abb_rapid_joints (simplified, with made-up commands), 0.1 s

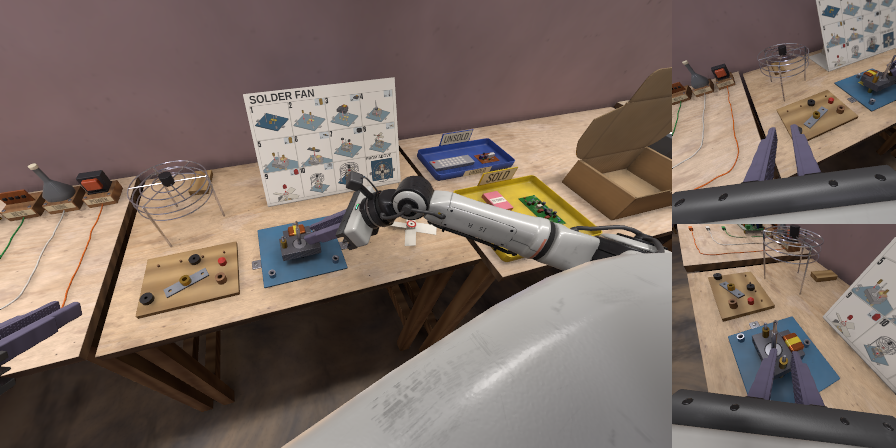R joints 16 54 -31 109 -117 43 -11, 524 -202 72, 56 50 -65, 66 -75 0, 24. L joints 58 78 -81 119 49 -21 -151, 523 246 146, 69 -44 -57, -54 -84 0, 24. Torso joints 378. Base. Head -30 48. Camera 138 -39 566, 58 -34 -74, -50 -87 0
T_ROB_R: MoveAbsJ [16.3,53.8,-31.4,109.2,-117.3,43.4,-11.4], v10, fine, tool0;
T_ROB_R: g_MoveTo 23.9;
T_ROB_L: MoveAbsJ [58.1,78.3,-80.6,119.5,49.3,-21.4,-151.4], v10, fine, tool0;
T_ROB_L: g_MoveTo 23.9;
Set_torso [378.4];
Set_base [0.0,0.0,0.0];
Set_head [-30.0,47.9];

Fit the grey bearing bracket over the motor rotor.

T_ROB_R: MoveAbsJ [15.7,56.3,-29.9,112.0,-116.1,44.0,-10.1], v150, fine, tool0;
T_ROB_L: MoveAbsJ [58.0,78.4,-80.6,119.5,49.2,-21.4,-151.3], v10, fine, tool0;
Set_base [0.1,0.1,0.0];
